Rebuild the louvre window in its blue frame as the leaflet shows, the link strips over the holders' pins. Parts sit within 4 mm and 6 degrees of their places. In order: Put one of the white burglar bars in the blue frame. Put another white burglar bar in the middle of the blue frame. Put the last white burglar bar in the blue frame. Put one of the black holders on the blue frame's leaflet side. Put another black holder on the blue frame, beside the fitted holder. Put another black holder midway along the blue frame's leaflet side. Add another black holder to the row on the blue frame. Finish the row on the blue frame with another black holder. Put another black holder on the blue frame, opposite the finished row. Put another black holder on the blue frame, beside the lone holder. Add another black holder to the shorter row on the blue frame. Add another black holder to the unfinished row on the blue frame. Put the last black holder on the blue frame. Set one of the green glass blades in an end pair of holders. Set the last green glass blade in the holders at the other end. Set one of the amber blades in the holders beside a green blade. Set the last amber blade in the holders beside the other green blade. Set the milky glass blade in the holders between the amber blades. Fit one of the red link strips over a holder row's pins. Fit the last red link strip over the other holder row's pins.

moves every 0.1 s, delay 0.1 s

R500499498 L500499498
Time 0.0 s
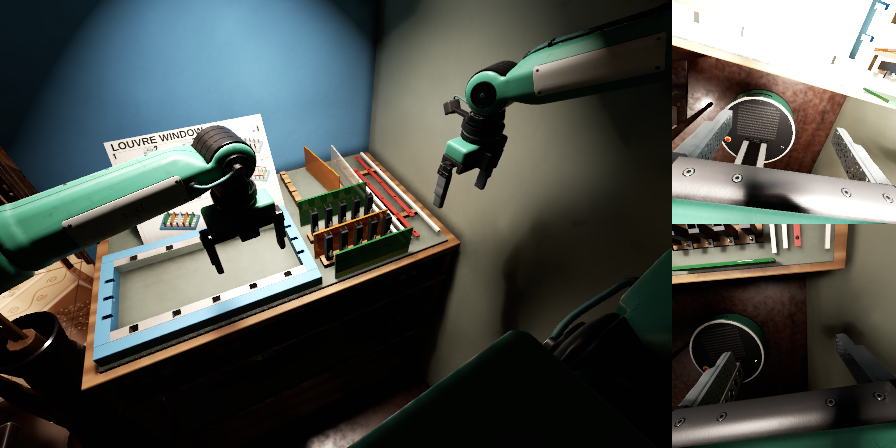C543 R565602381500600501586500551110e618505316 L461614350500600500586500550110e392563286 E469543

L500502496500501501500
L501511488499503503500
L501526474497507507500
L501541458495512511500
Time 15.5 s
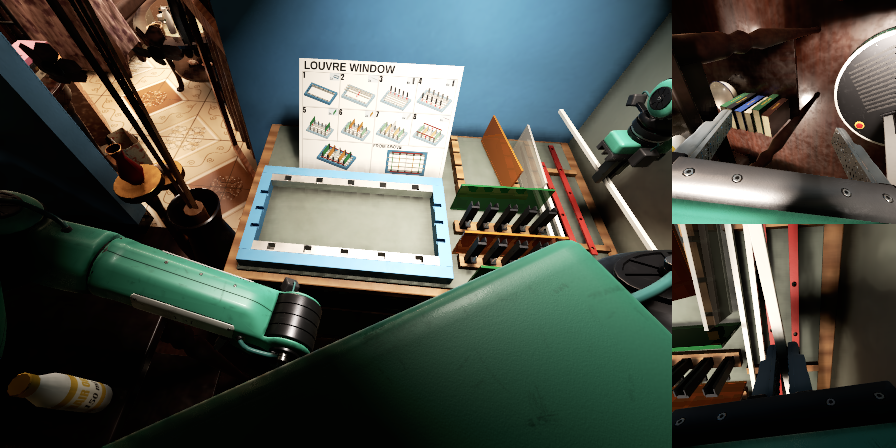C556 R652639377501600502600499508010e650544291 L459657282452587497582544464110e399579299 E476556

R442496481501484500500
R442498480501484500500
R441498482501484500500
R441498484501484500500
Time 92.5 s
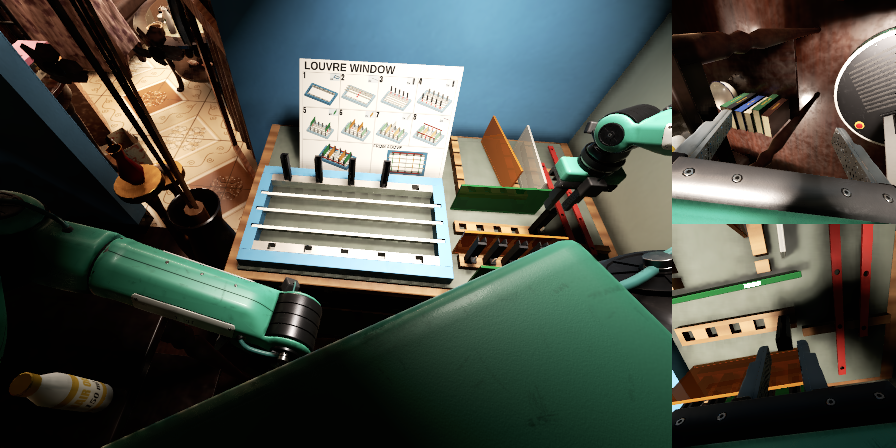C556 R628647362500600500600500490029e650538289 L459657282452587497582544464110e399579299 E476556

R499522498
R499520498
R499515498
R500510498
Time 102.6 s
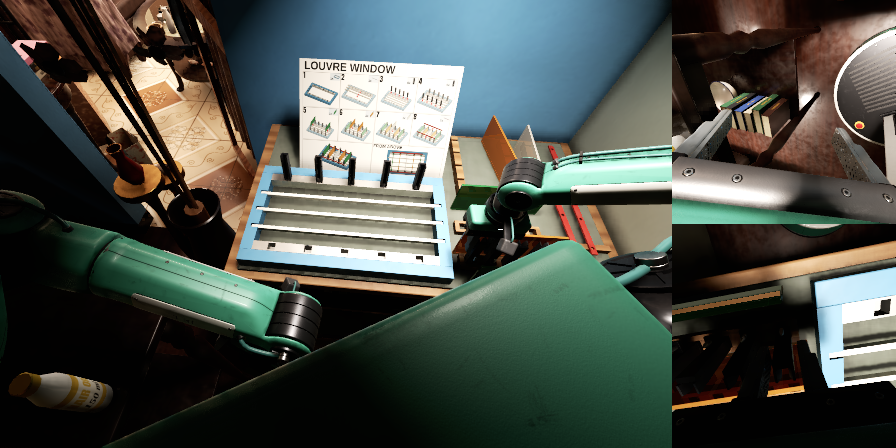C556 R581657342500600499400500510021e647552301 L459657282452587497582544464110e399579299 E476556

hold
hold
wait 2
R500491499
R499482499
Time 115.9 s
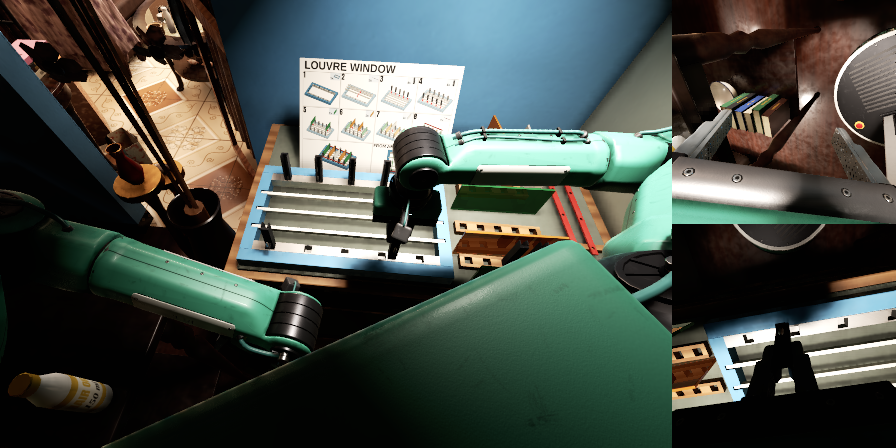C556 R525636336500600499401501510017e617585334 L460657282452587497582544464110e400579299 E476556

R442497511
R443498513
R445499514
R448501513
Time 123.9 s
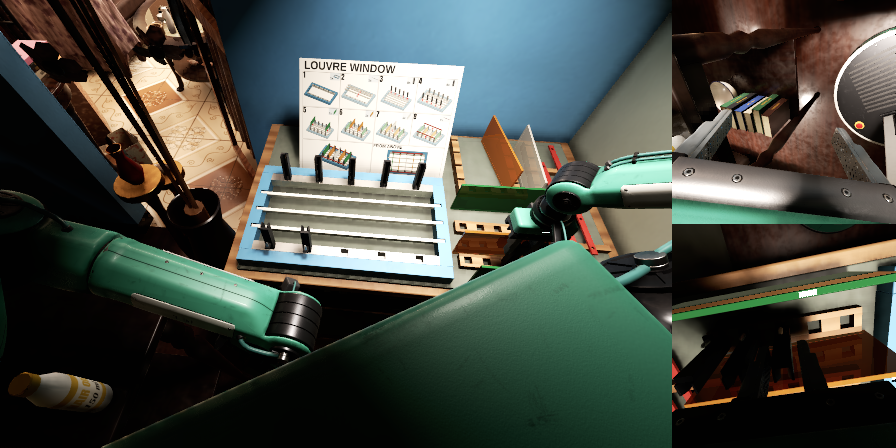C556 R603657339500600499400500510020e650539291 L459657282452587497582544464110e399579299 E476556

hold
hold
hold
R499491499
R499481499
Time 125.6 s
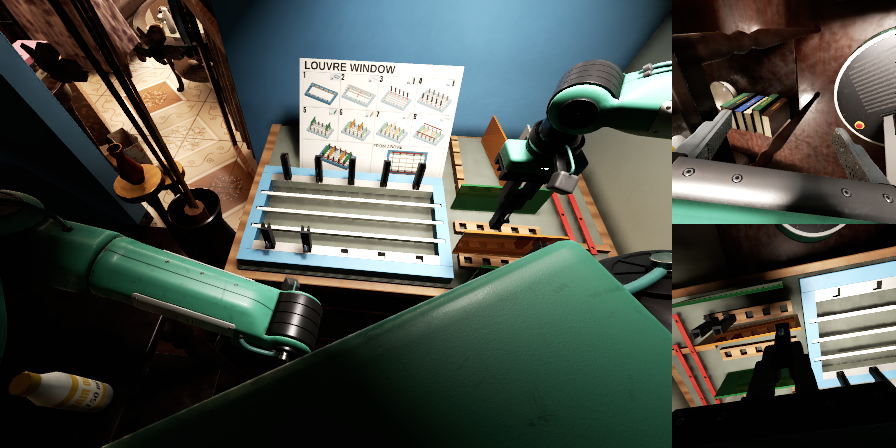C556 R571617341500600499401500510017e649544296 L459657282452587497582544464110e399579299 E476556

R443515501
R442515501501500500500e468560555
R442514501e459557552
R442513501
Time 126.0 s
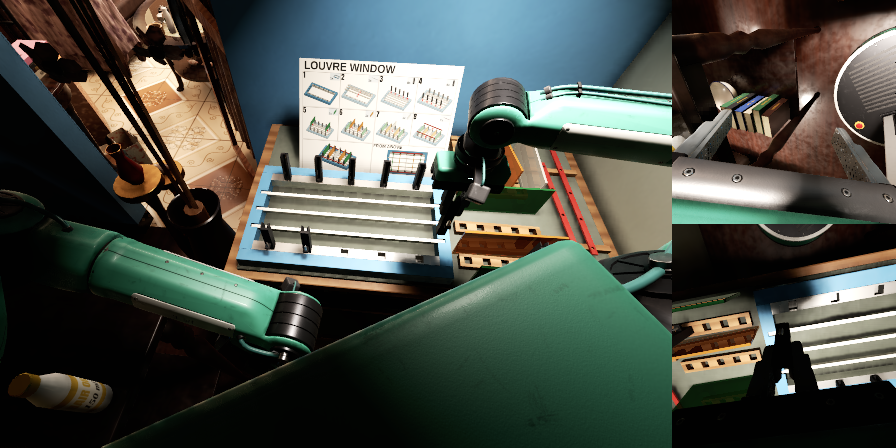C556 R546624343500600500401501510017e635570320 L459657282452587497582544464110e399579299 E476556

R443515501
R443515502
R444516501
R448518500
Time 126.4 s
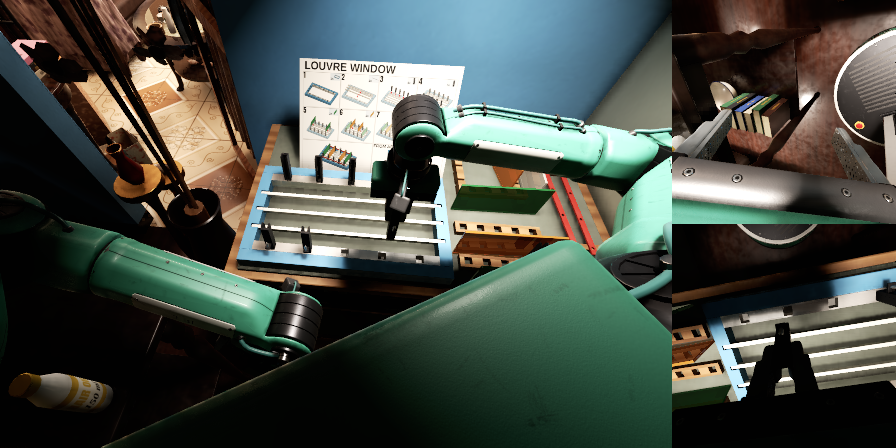C556 R524631344501600499401501510017e612590336 L460657282452587497582544464110e400579298 E476556

R458519500501500501500
R469519500
R482516499
R493512499
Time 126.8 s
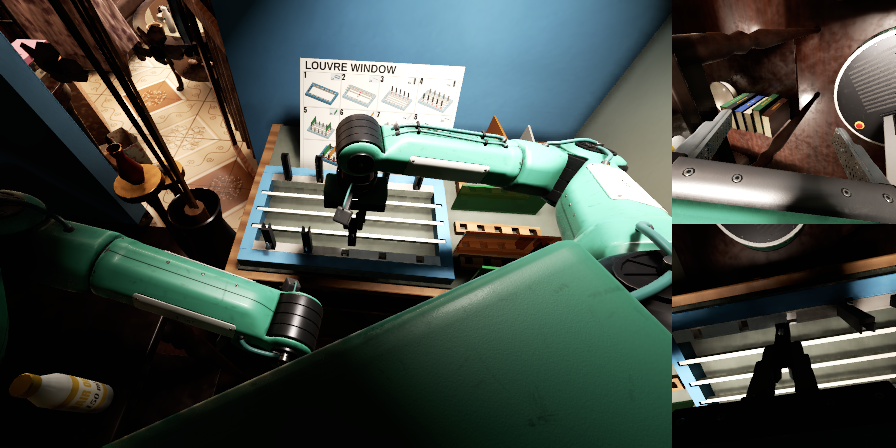C556 R507640344500600500401500510017e598598340 L460657282452587497582544464110e400579299 E476556

R498507499
hold
hold
hold
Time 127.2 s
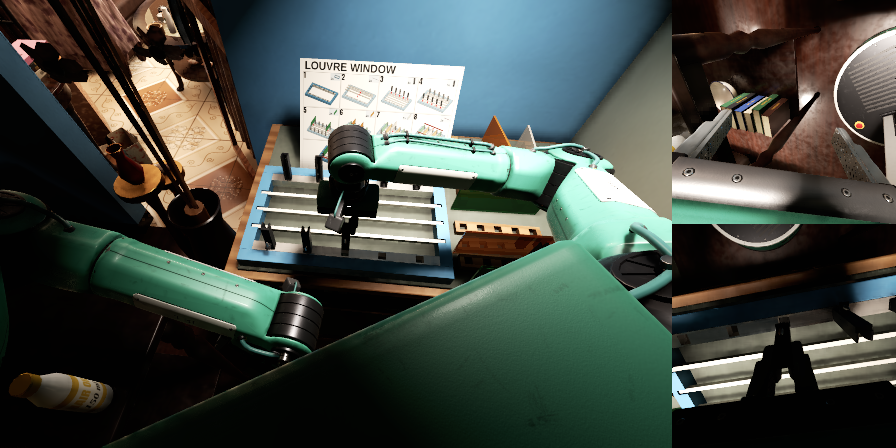C556 R506642344500600500401500510017e598599340 L460657282452587497582544464110e400579299 E476556

R499508498
R499516498499500500500
R499515499
R499510499
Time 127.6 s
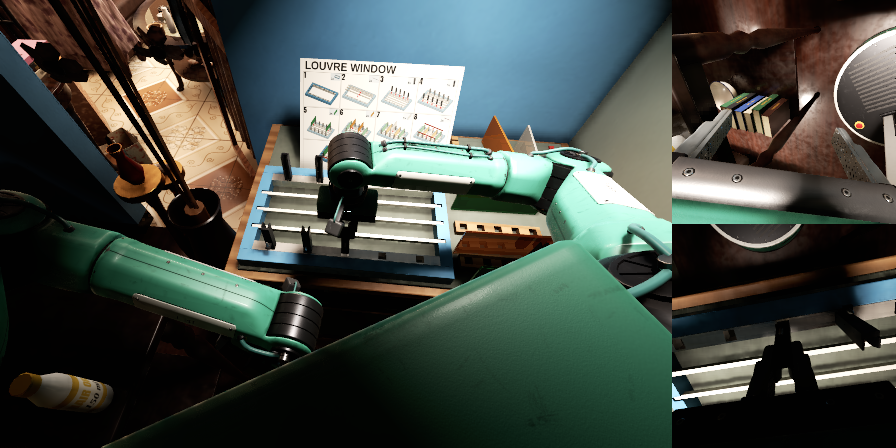C556 R506648344500600499401500510017e598601338 L460657282452587497582544464110e400579299 E476556

R499507498
R500506498
hold
hold
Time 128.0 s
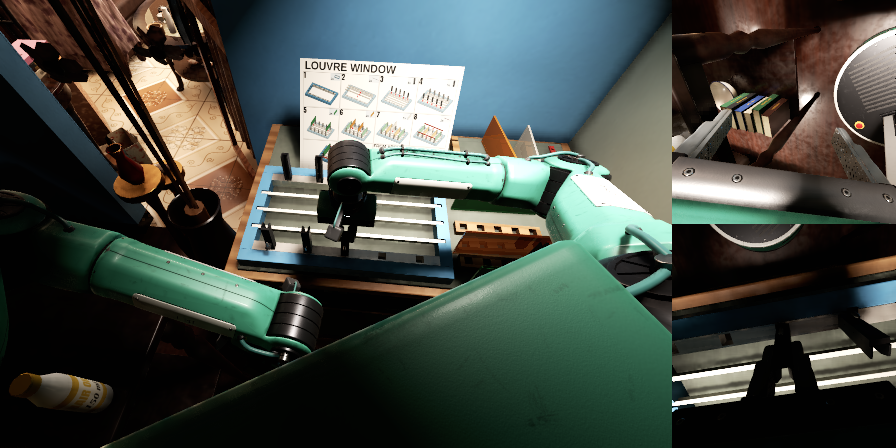C556 R506651344500600499401500510017e598602338 L460657282452587497582544464110e400579299 E476556

hold
R499503499
R499507499
R499508499
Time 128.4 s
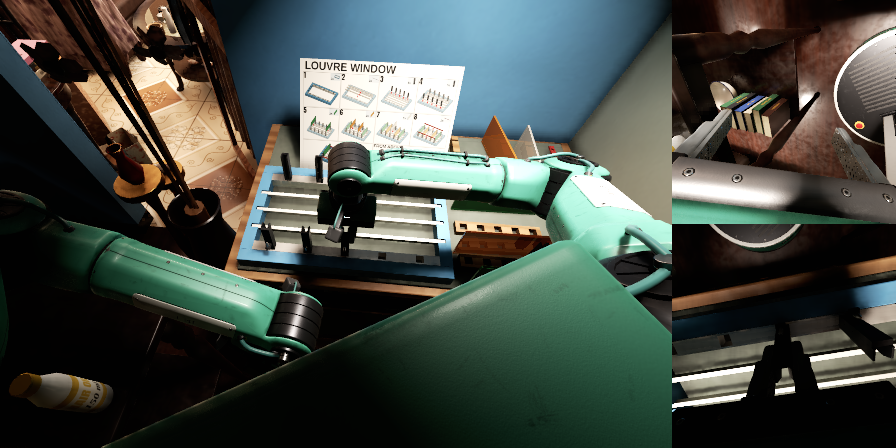C556 R506652344500600499401500510017e598603337 L460657282452587497582544464110e400579299 E476556

R499506499
hold
R500500498501500500512
hold
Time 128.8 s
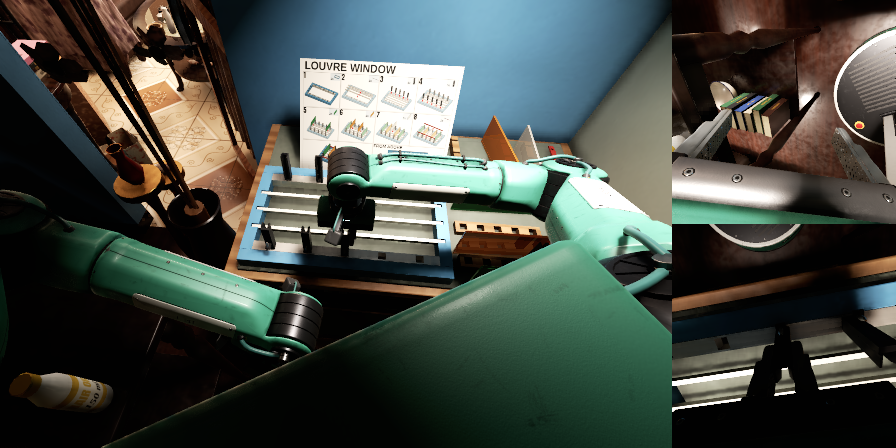C556 R506654344500600500401500510023e598603337 L460657282452587497582544464110e400579299 E476556

hold
hold
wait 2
R499491499
R499482499
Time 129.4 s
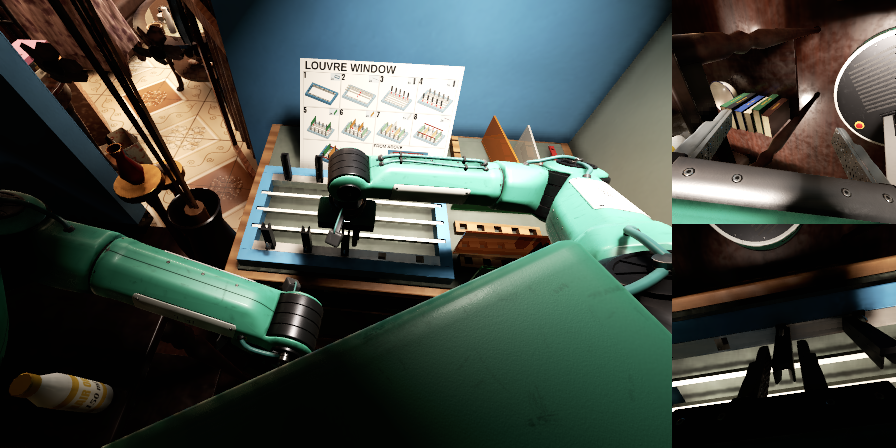C556 R506654344500600500401500510029e598603337 L460657282452587497582544464110e400579299 E476556

R499474499
R501470499
R508473498
R518479497
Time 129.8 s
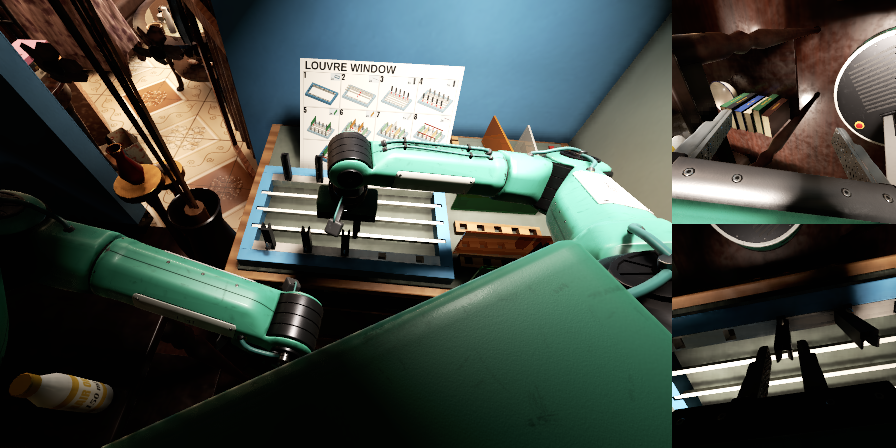C556 R507643344500600500401500510029e599598339 L460657282452587497582544464110e400579299 E476556

R533485496
R546490496
R555494496
R557497496
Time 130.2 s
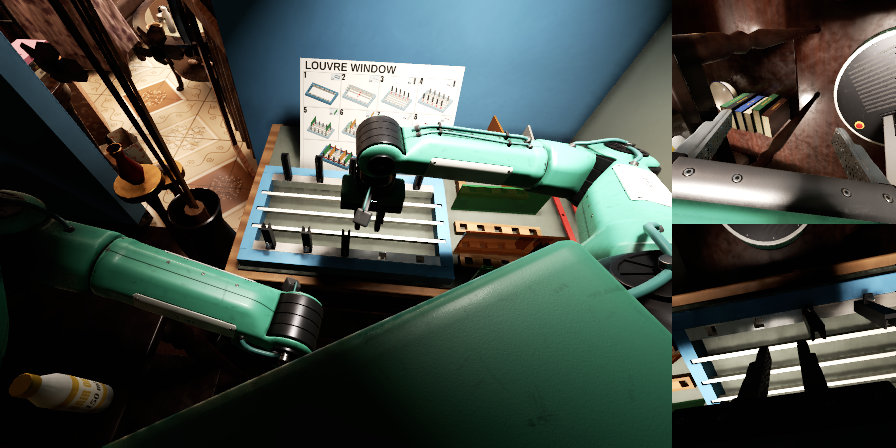C556 R523637343500600500401500510029e618588331 L460657282452587497582544464110e400579299 E476556

R557499495
R557499495
R557499495
R558499495
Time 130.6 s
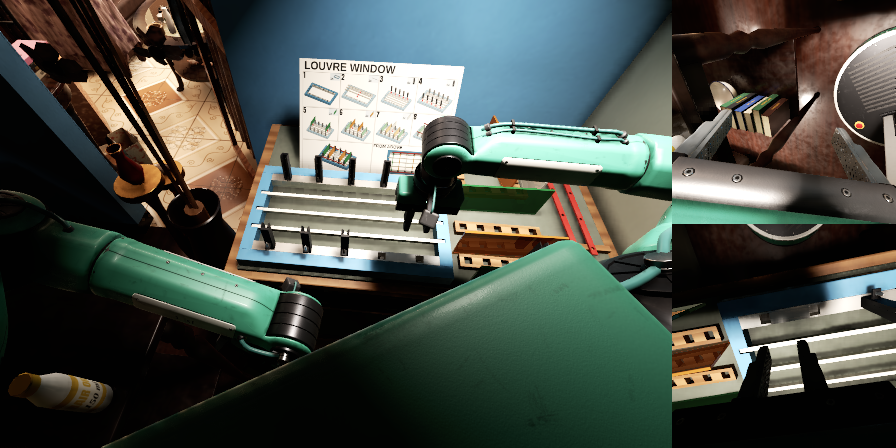C556 R549637342500600500401500510029e639568314 L460657282452587497582544464110e399579299 E476556

R558498496
R557498496
R557499496
R558499496e507451463
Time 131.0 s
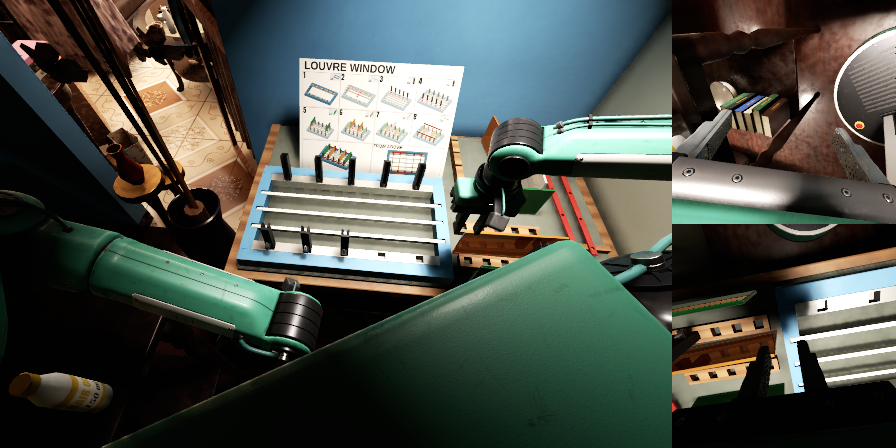C556 R578637340500600500401500510029e649542296 L459657282452587497582544464110e399579299 E476556

R558499495e504459464
R556499496
R551500496
R545502496
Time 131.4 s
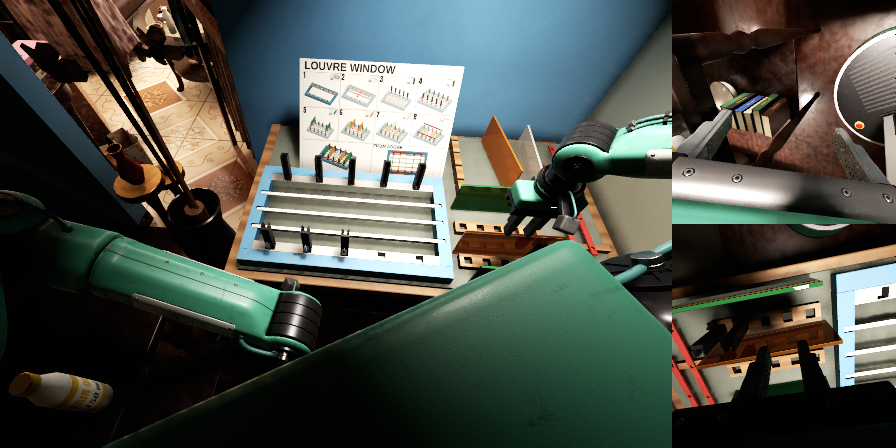C556 R600637339500600500401500510029e649525282 L459657282452587497582544464110e399579299 E476556

R535504497
R524506497
R512508498
R503509498
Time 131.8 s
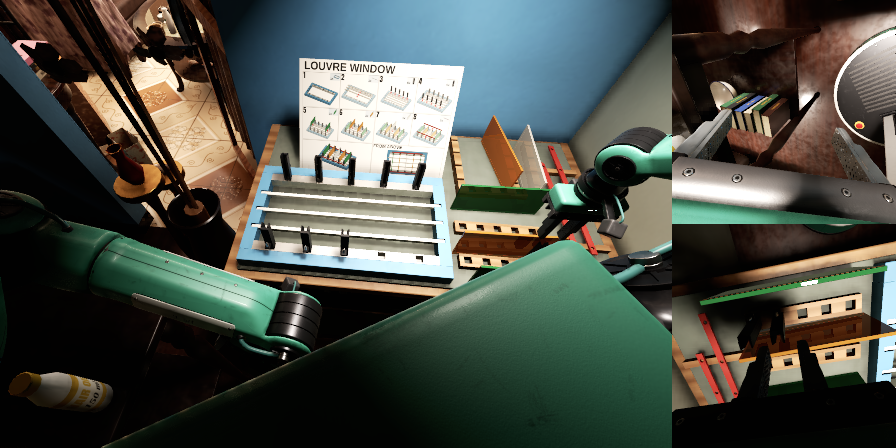C556 R614639338500600500401500510029e648522279 L459657282452587497582544464110e399579299 E476556

R500505499
hold
hold
hold
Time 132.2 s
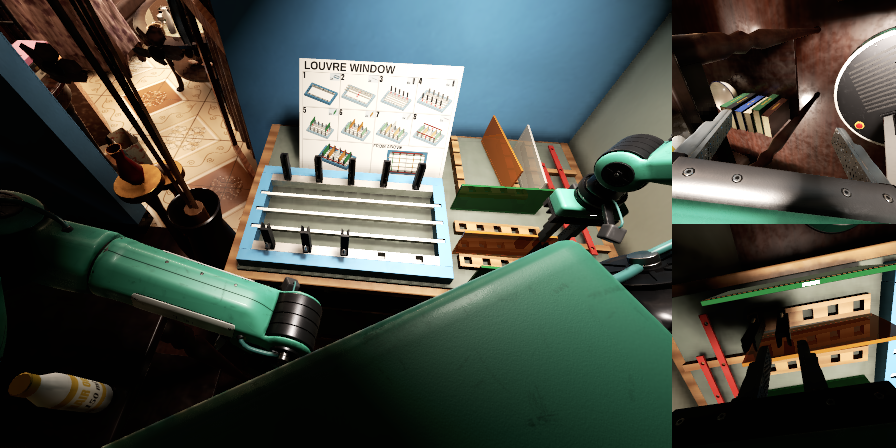C556 R614641338500600500401500510029e649523280 L459657282452587497582544464110e399579299 E476556

R499506499
R500513499
R500519499
R499521499
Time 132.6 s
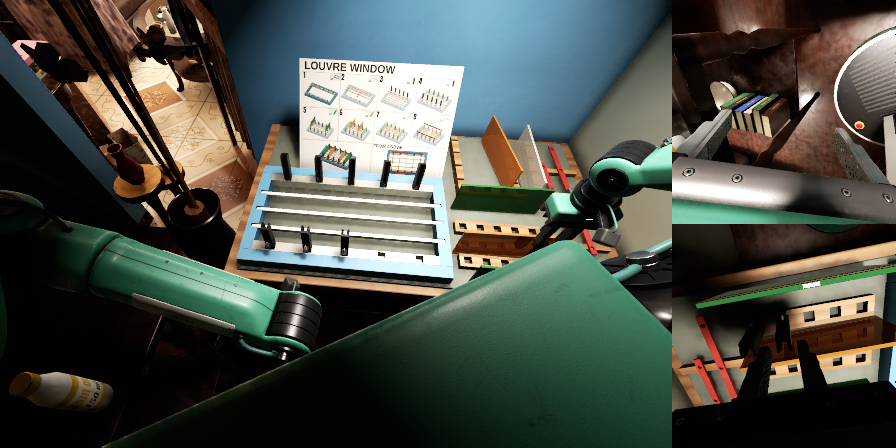C556 R614648339500600500401500510029e649526283 L459657282452587497582544464110e399579299 E476556

R499522499
R500520498
R500515498500500500500
R499510498
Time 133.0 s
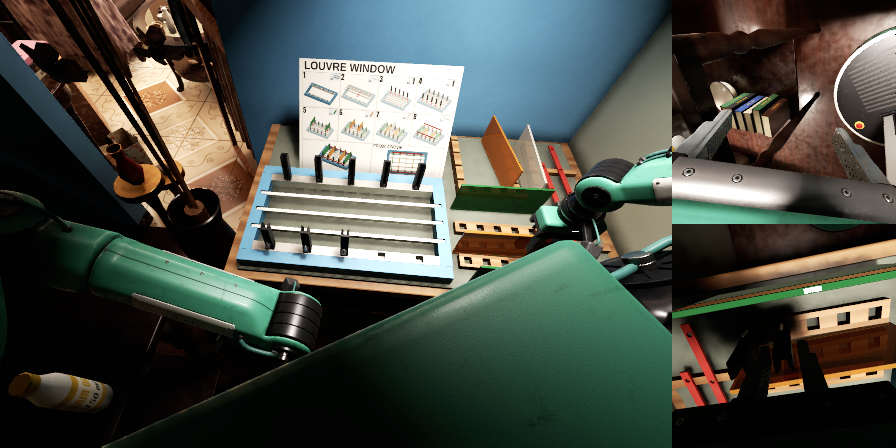C556 R614656338500600500400500510029e649531288 L459657282452587497582544464110e399579299 E476556

hold
R500500499
hold
R500499499500500500471
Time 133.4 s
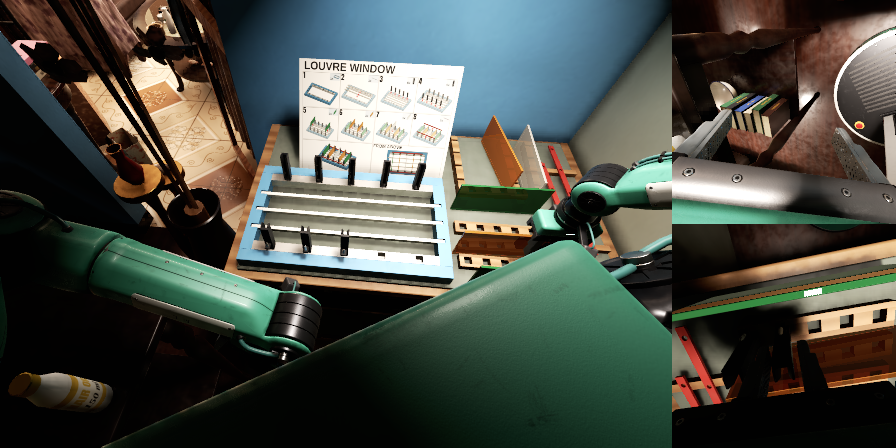C556 R614657338500600499400500510029e649532289 L459657282452587497582544464110e399579299 E476556

hold
hold
hold
hold
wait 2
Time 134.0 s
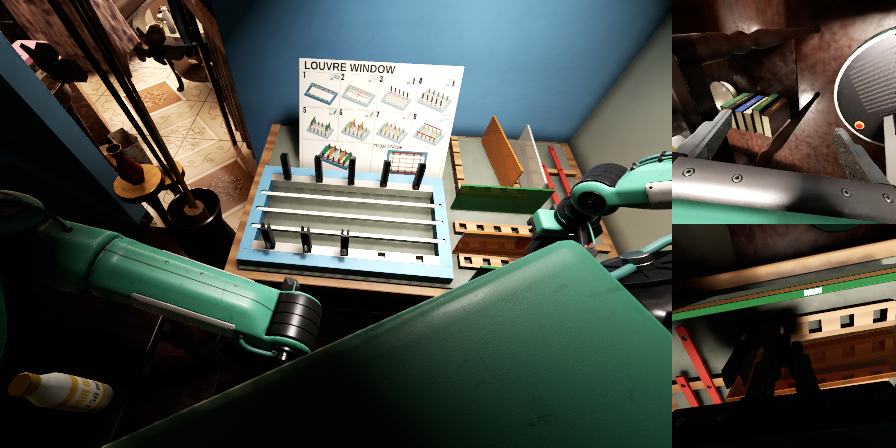C556 R614657339500600499400500510018e649532289 L459657282452587497582544464110e399579299 E476556

hold
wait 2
R499490498
R498482499
R494477499
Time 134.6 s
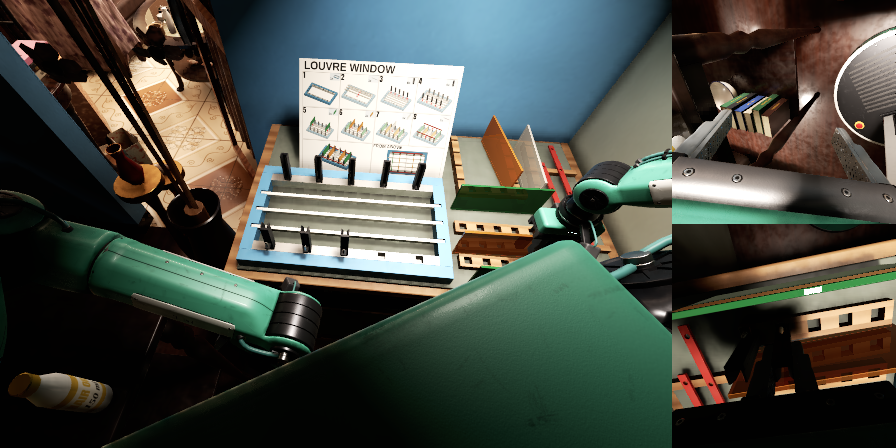C556 R614654338500600499401500510017e649530287 L459657282452587497582544464110e399579299 E476555

R486476499e501495491
R471478500
R457481501
R447486501
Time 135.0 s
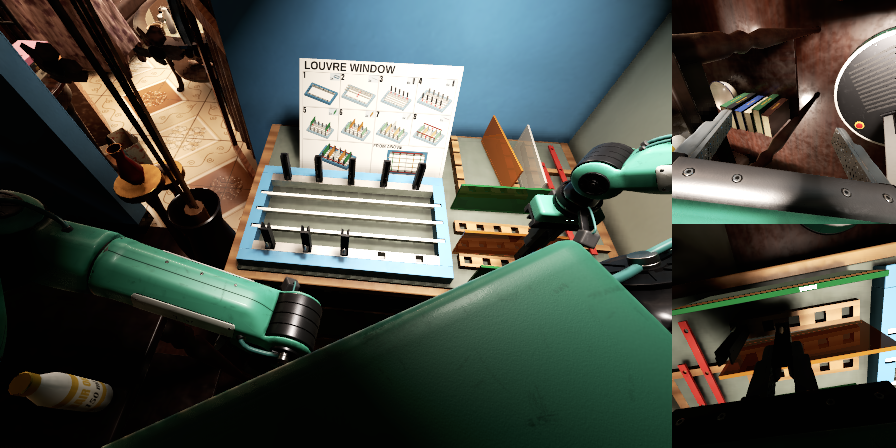C556 R599644339500600500401500510017e649530286 L459657282452587497582544464110e399579299 E476556

R442489501
R441490501
R441491501
R441491501
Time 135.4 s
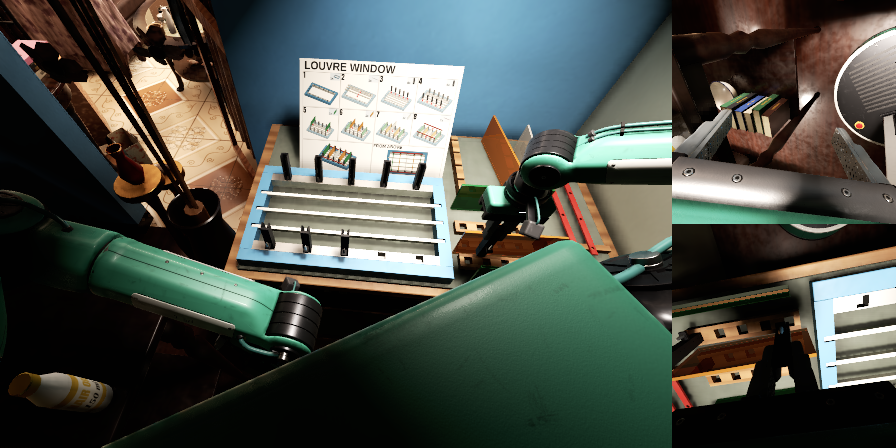C556 R577640340500600499401500510017e648545298 L459657282452587497582544464110e399579299 E476555

R441491502
R440491502
R440492501e467556544
R442494501501500500500e461550543
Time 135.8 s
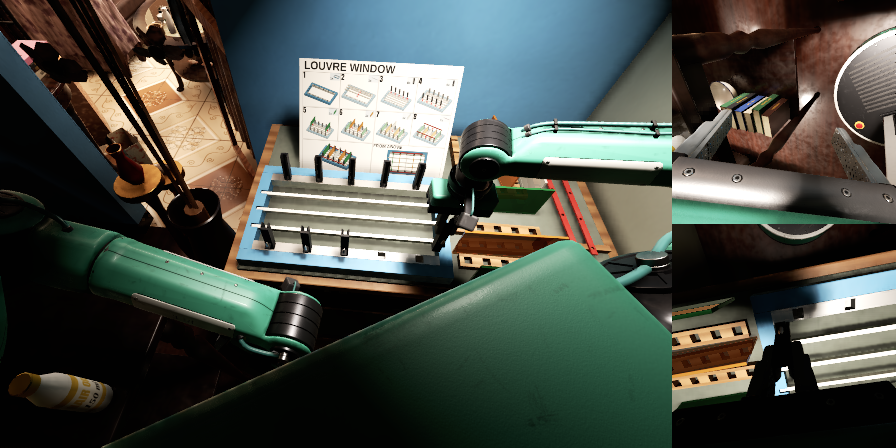C556 R547637342500600499401500510017e638569315 L459657282452587497582544464110e399579299 E476556

R445497501e457544540
R454504500
R465509500
R480512499
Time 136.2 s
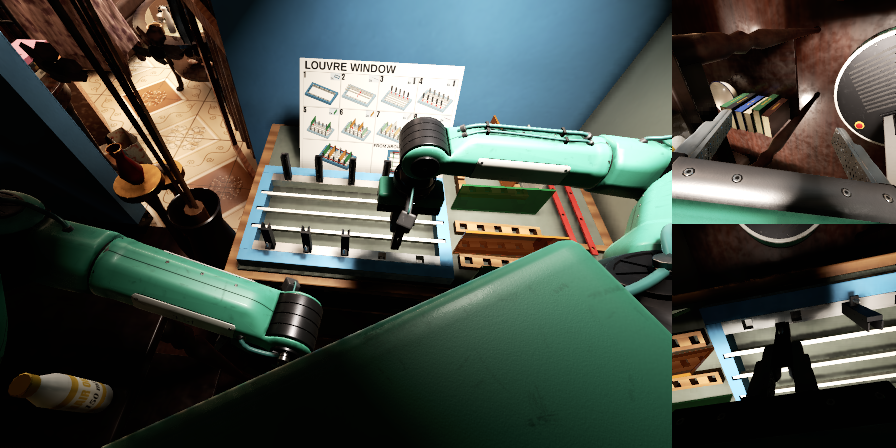C556 R530639342500600500401500510017e622585329 L460657282452588497582544464110e400579298 E476556

R492512498
R498507498
hold
R500499499
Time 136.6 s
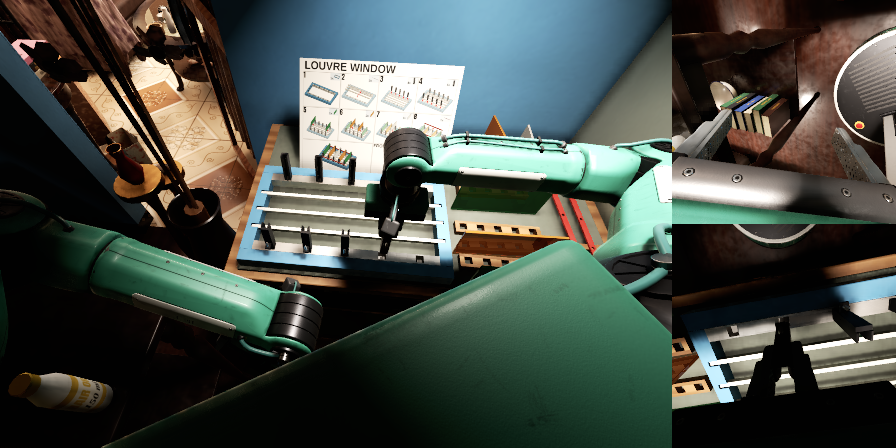C556 R528642342500600500401500510017e620588330 L460657282452587497582544464110e400579299 E476556

hold
R499500499
R499507499
R499515499
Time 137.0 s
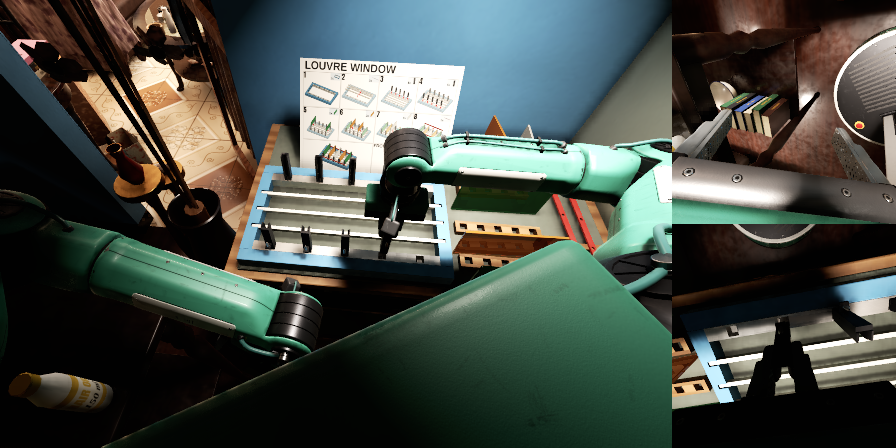C556 R528644342500600500401500510017e620588330 L460657282452587497582544464110e400579299 E476556

R499515499
R500510499
R500507499500500500500
R499505498
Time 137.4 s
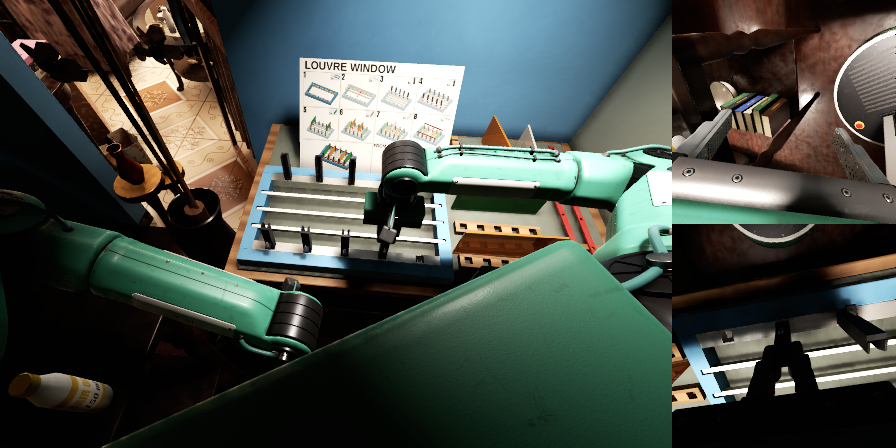C556 R528649342500600500401500510017e620590329 L460657282452587497582544464110e400579299 E476555

R499503499
hold
hold
hold
R499502498
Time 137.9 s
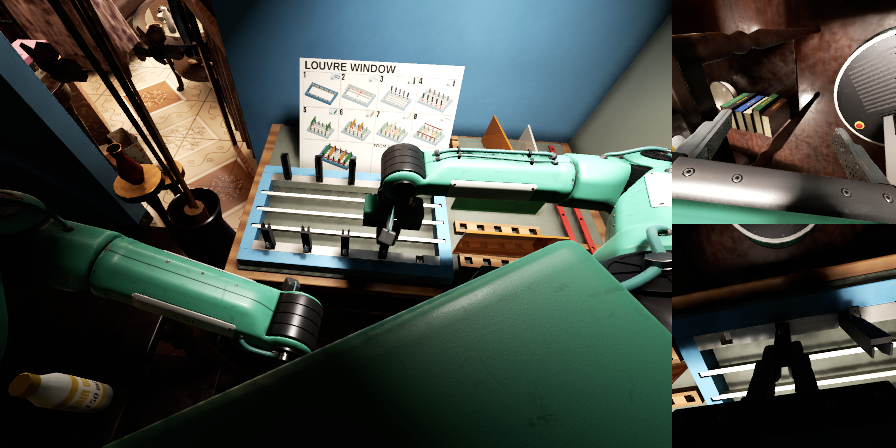C556 R528650343500600500401500510017e620591329 L460657282452587497582544464110e400579299 E476556

R499506499
R500508499
R500507499
hold
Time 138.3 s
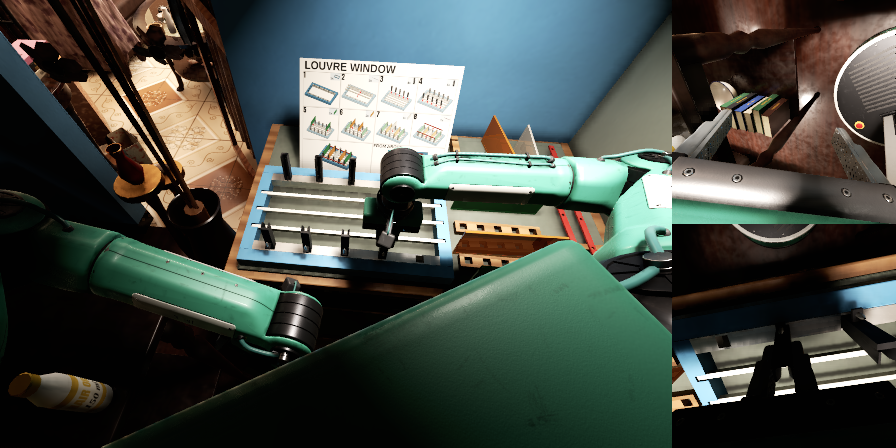C556 R528654343500600499401500510017e620592328 L460657282452587497582544464110e400579299 E476556

R499500498500500500512
hold
hold
R500499499
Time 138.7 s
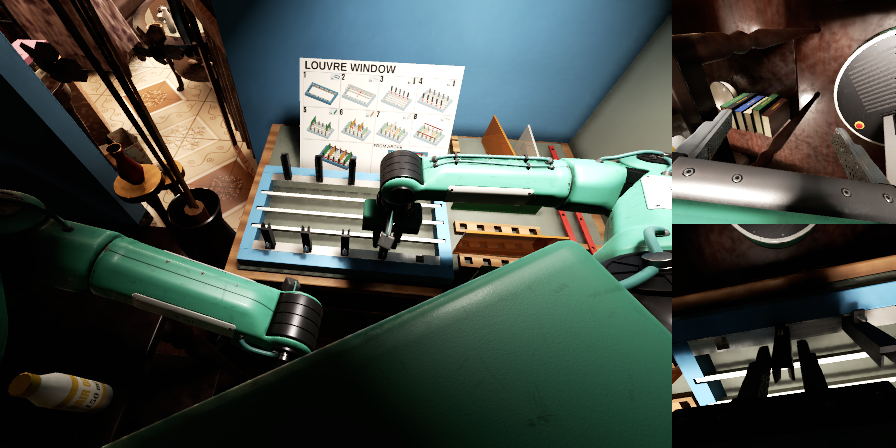C556 R528654343500600499401500510029e619592328 L460657282452587497582544464110e400579299 E476556

hold
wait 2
R499491499
R499482499
R500474499
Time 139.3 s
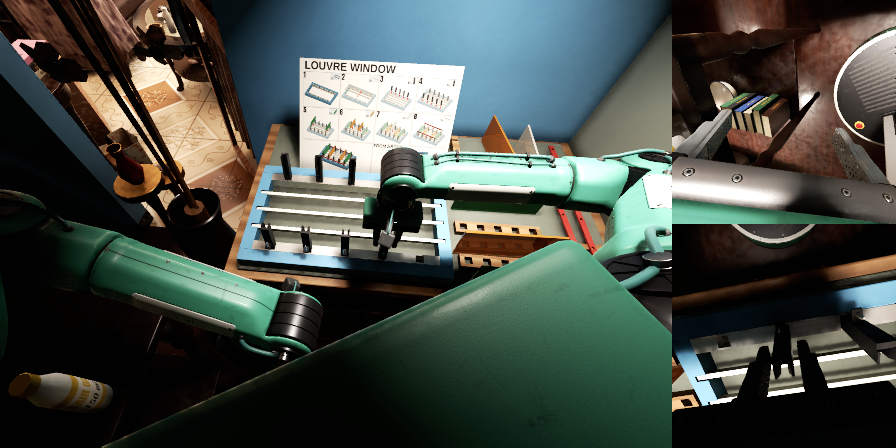C556 R528650342500600499401500510029e620591329 L460657282452587497582544464110e400579299 E476556

R501470498
R508472498
R519478498
R534485497
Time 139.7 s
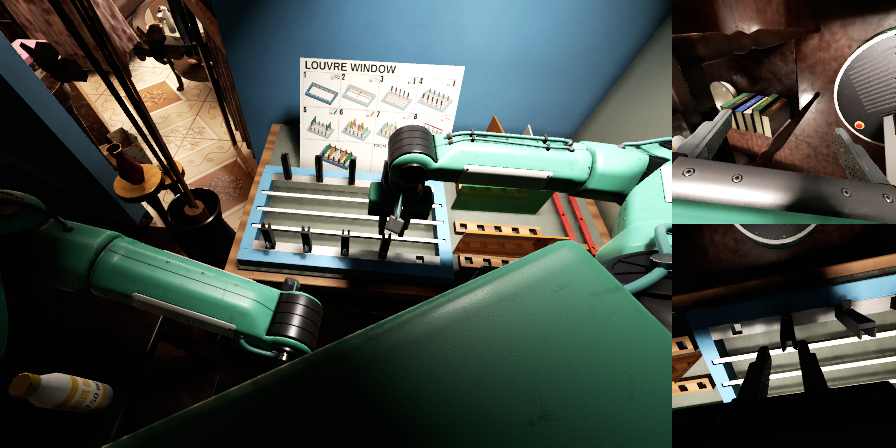C556 R532639342500600500401500510029e624584327 L460657282452587497582544464110e400579299 E476556

R548490496
R555494495
R557497495
R558498496
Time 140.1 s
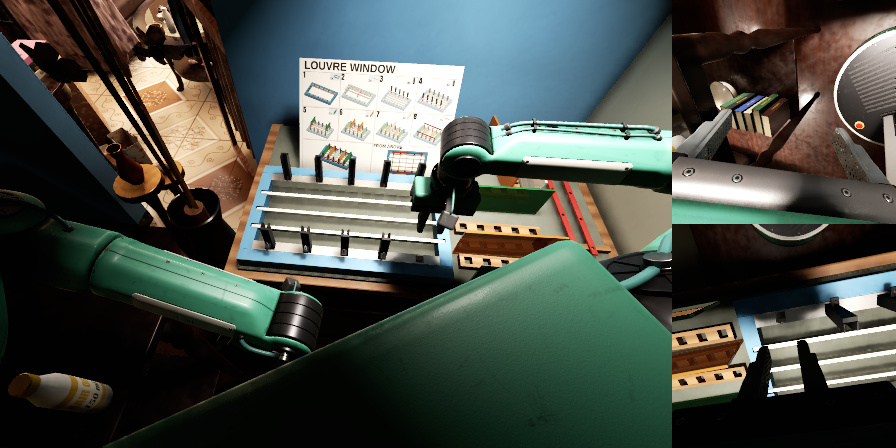C556 R555636341500600500401500510029e641564311 L459657282452587497582544464110e399579299 E476556

R558499496
R558499496
R558499496
R558499496e505456464
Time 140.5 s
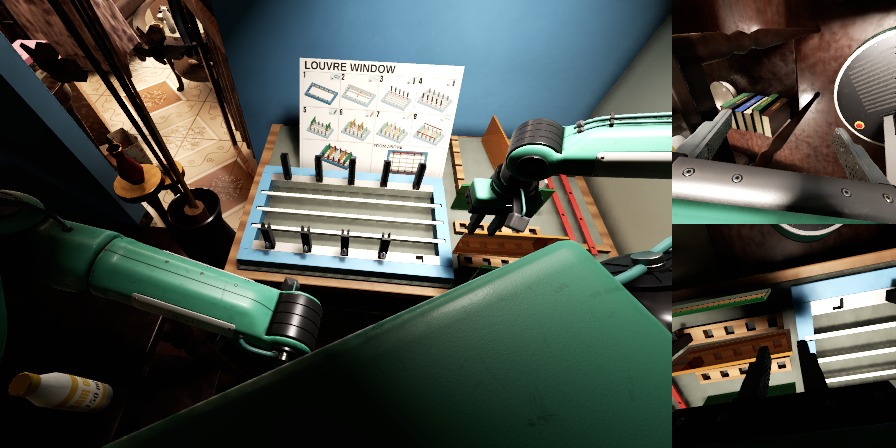C556 R581636340500600499401500510029e649538293 L459657282452587497582544464110e399579299 E476556

R558498496e502463466
R558498496e499468470
R558500495500500499500e498473475
R553501496
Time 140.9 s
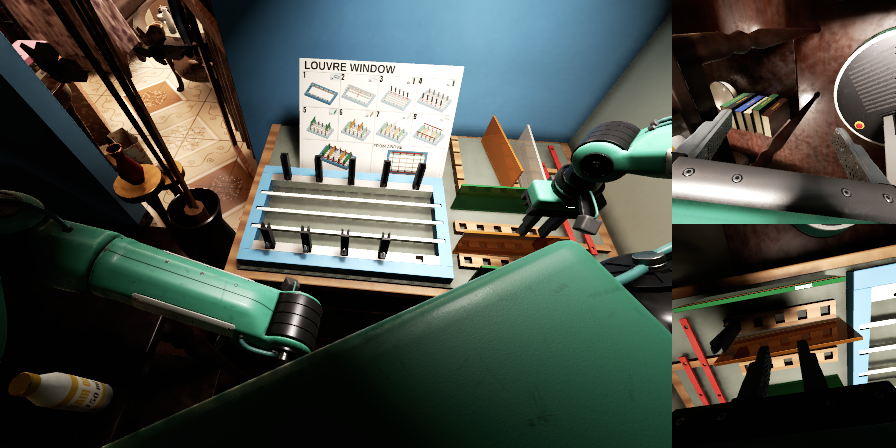C556 R607637338500600499400500510029e649523279 L459657282452587497582544464110e399579299 E476556

R546502497
R535504497
R524505497
R513508498
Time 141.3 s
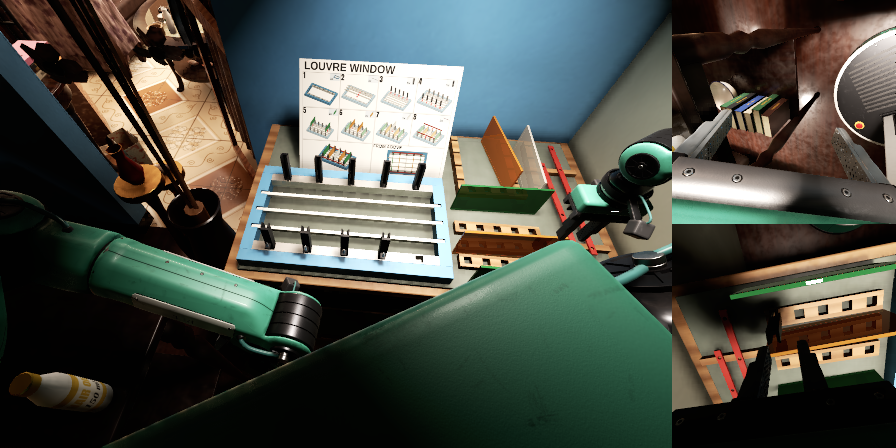C556 R624639337500600499400500510029e648519275 L459657282452587497582544464110e399579299 E476556

R504509499
hold
hold
R499499498
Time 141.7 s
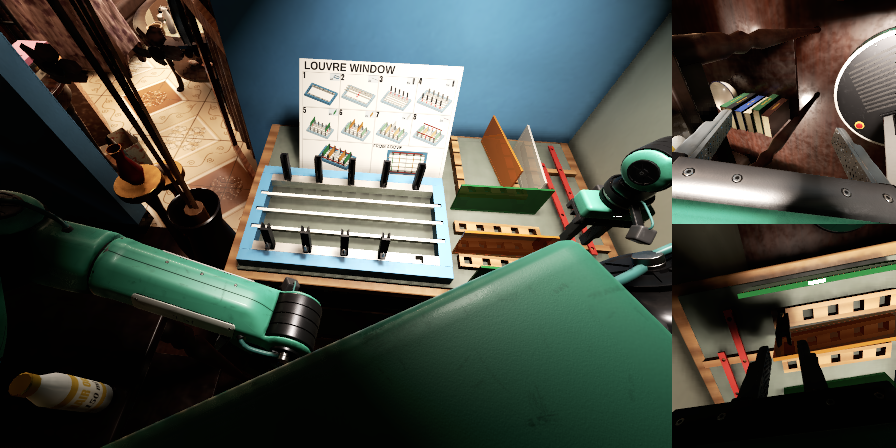C556 R625641337500600499400501510029e649520276 L459657282452587497582544464110e399579299 E476555

hold
hold
hold
R500505499
R500513499
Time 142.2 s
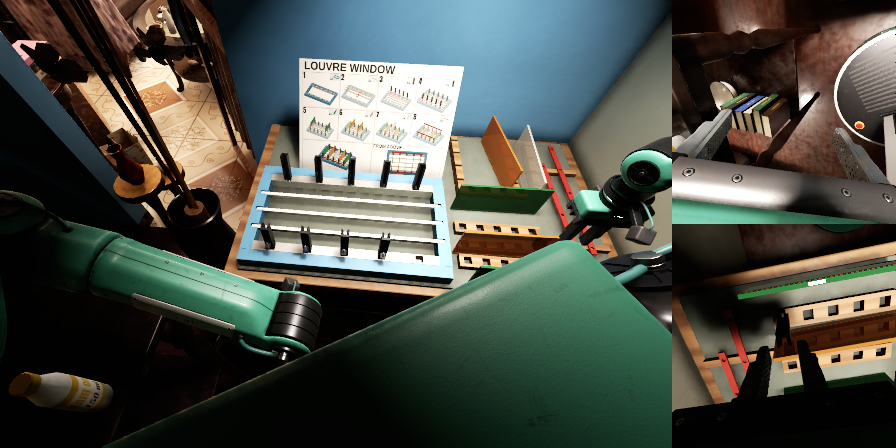C556 R625642337501600499400501510029e649521277 L459657282452587497582544464110e399579299 E476556

R500519498
R500522498
R499522499
R499520499
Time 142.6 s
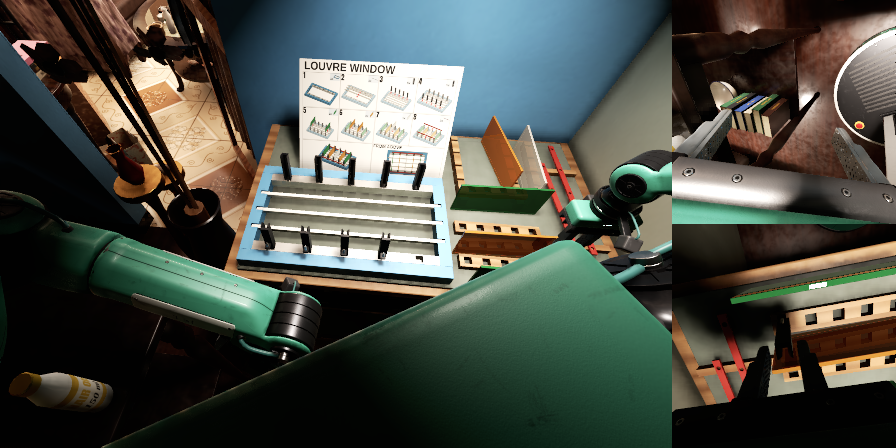C556 R625651337500600499400501510029e649526282 L459657282452587497582544464110e399579299 E476556

R500515498
R499510498
R499504499
hold
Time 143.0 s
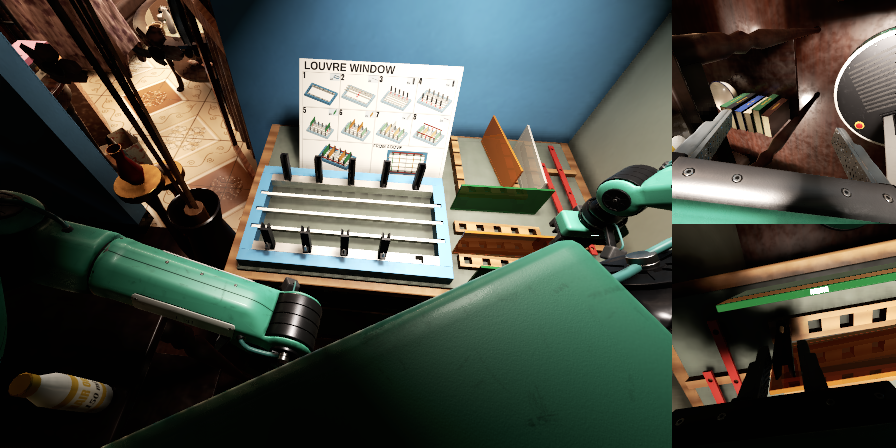C556 R625657337500600499400501510029e649529285 L459657282452587497582544464110e399579299 E476556

hold
R500499498500500500471
hold
hold
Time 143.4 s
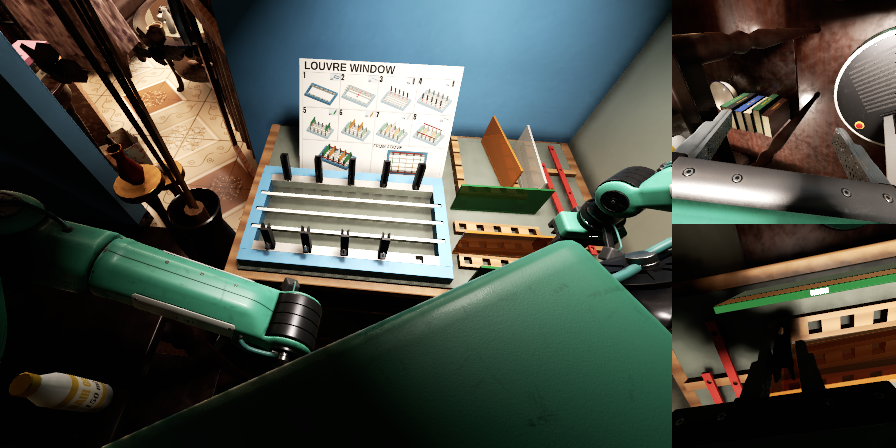C556 R625658337500600499400501510018e649529285 L459657282452587497582544464110e399579299 E476556

hold
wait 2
R499490499
R499480499
R494470499e500487484
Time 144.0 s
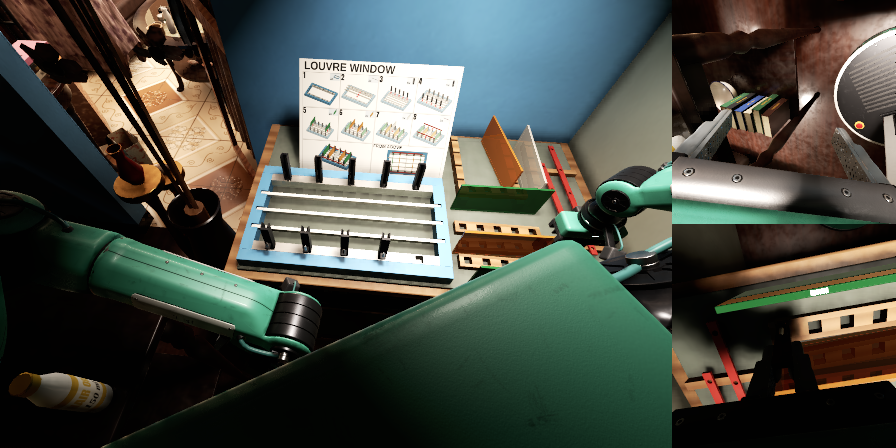C556 R625655337501600499400501510017e649527283 L459657282452587497582544464110e399579299 E476556

R487463499
R473465499
R459472500
R447482501
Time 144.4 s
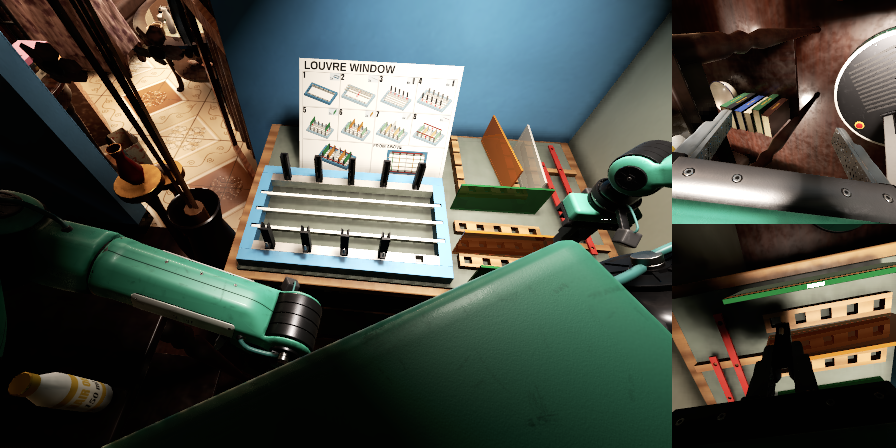C556 R614639338501600500401501510017e649522279 L459657282452587497582544464110e399579299 E476556

R441490502
R440495502
R440497501
R439497500
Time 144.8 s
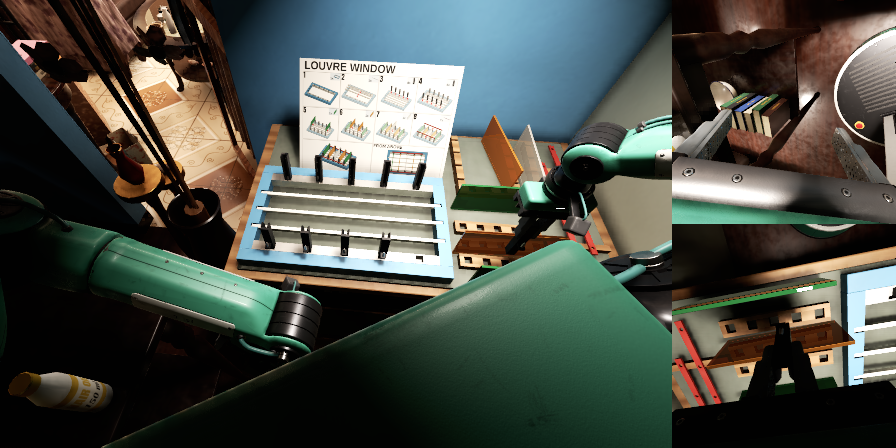C556 R591637339501600499401501510017e649534289 L459657282452587497582544464110e399579299 E476556

R438497500
R440498501
R443500501
R451505501
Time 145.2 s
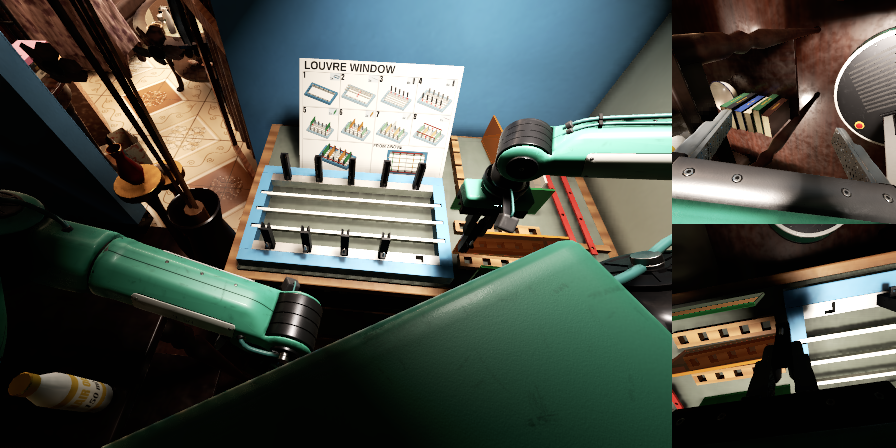C556 R565636340500600499401501510017e645558307 L459657282452587497582544464110e399579299 E476556

R462510500e479540530
R477512499
R490511499
R497507498
